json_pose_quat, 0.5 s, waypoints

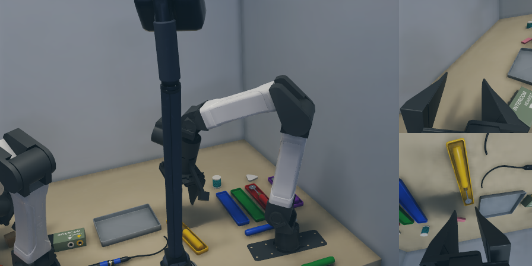R 204 -70 94, 27 19 -94, -29 95 11, 40. L 350 325 150, 78 -53 -33, -62 -60 -51, 75. Camera -832 112 770, 89 -20 -41, -25 -97 -7
{"right": {"position": [0.204, -0.070, 0.094], "rotation": [0.149, -0.137, 0.976, 0.077], "gripper": 0.040}, "left": {"position": [0.350, 0.325, 0.150], "rotation": [0.004, 0.680, -0.449, 0.579], "gripper": 0.075}}

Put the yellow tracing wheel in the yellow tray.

{"right": {"position": [0.196, -0.082, 0.106], "rotation": [0.148, -0.137, 0.977, 0.075]}}
